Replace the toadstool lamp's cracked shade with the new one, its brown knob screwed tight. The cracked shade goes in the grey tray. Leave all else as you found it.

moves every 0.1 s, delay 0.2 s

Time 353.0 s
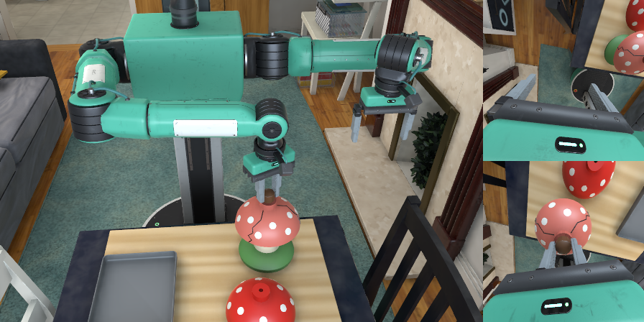C538 R512678440500600500417500444031e419624444 L579653463500600500400500494110e618633540

R499501501500498500500
hold
R499500501500504500500
R499500501500524500500e502492502
R499500501500545500500
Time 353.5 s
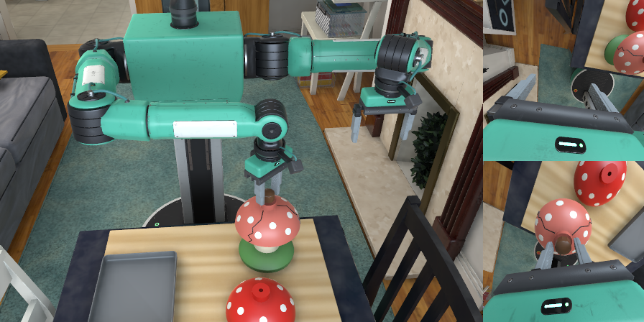C538 R512678440500600500428501430042e419624444 L579653463500600500400500494110e618633540

R499500501500555500500
R499500501500557500500
R499500501500557500500
R499500501500557500500
R499501501500557500500
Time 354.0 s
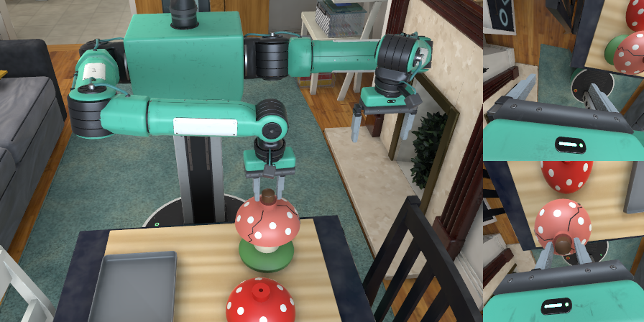C538 R512678440500600501400500498042e419621445 L579653463500600500400500494110e618633540

R499501501500557500500
R499500501500557500500
R499500501500556500500e502488503
R499500501500557500500
R499500501500557500500
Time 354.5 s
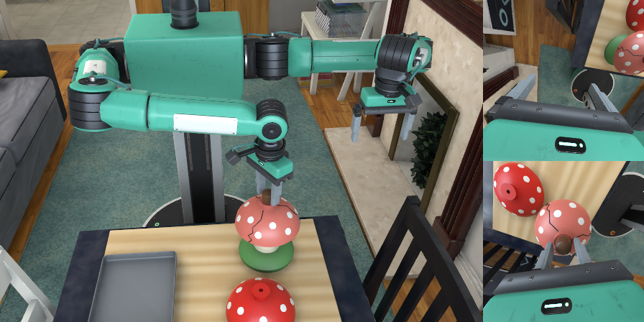C538 R512678440500600501448500586042e419617446 L579653463500600500400500494110e618633540

R498500501500557500500
R499500500500557500500
R499500501500557500500
R499500501500557501500e506484507
R499500501500557501500
